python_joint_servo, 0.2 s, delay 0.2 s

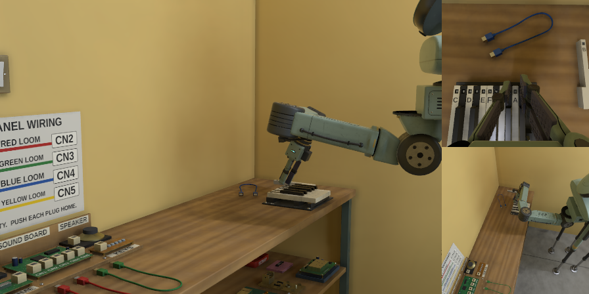R joints -2 102 92 105 104 83 -89, 632 -414 66, 41 -13 -90, -29 -96 1, 18. Torso joints 618. Base. Camera 379 1469 440, 25 -96 -14, -97 -25 0
arm.servo_j([-0.032, 1.788, 1.602, 1.840, 1.811, 1.457, -1.545])
arm.gripper.move(0.018)
torso.move(0.618)
base.move(0.000, 0.000, 0.000)

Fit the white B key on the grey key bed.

arm.servo_j([0.098, 1.839, 1.598, 1.780, 1.835, 1.495, -1.599])
arm.gripper.move(0.040)
